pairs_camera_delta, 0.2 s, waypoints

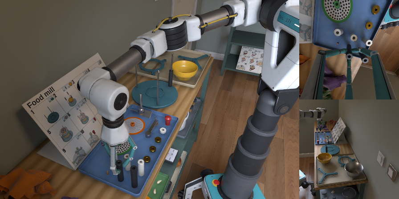R -101 223 749, 0 79 61, 80 36 -47, 17, tips 0 -14 199, 12 8 199, -14 8 200. Base. Camera 717, 1 -79 -61

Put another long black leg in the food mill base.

position x=+0 y=-33 z=-21 grip=-15 thumb thumb_x=+0 thumb_y=+4 thumb_z=-1 index index_x=-5 index_y=-3 index_z=-2 middle middle_x=+5 middle_y=-3 middle_z=-2 | base forward=+0 left=+0 turn_left=+0.0
